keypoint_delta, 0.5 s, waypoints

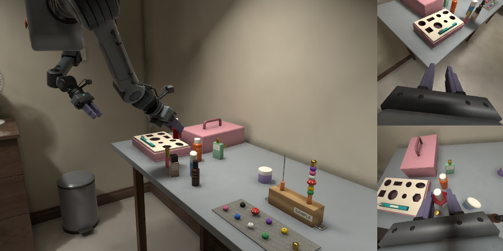R -48 292 1067, 52 66 53, 72 -1 -70, 32. L -439 305 1359, 69 68 -26, -35 0 -94, 29. Base. Camera 453, 0 26 97, 100 1 0

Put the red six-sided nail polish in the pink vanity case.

R474531589485499500445500552 L500500500 B500500500
